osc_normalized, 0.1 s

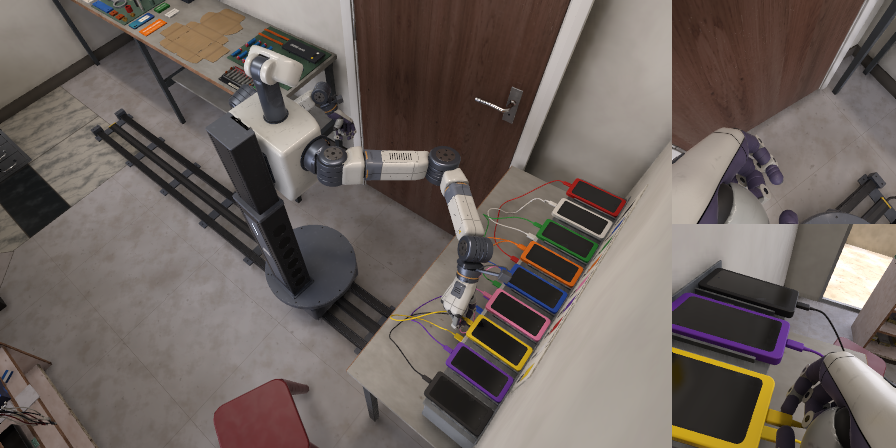R 24 -793 917, -1 -38 -92, -100 3 0, 2, tips 14 35 106, 18 59 108, 6 44 63, -10 43 56, -22 42 51. L 365 63 783, -51 -44 -74, -86 21 46, 14, tips 17 -26 106, 17 -67 108, 7 -43 74, -10 -40 66, -21 -39 60. Base. Camera -444 -923 2104, 31 45 -84, 72 -69 -10

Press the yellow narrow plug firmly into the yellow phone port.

[-0.001, 0.004, 0.001, 0.000, 0.000, 0.000, 0.74, 0.006, -0.021, 0.003, -0.004, 0.021, -0.003, 0.000, -0.005, 0.024, 0.002, -0.008, 0.015, 0.001, -0.009, 0.019, 0.000, 0.000, 0.000, 0.000, 0.000, 0.000, 0.70, 0.000, 0.000, 0.000, 0.000, 0.000, 0.000, 0.000, 0.000, 0.000, 0.000, 0.000, 0.000, 0.000, 0.000, 0.000, 0.000, 0.000, 0.000]
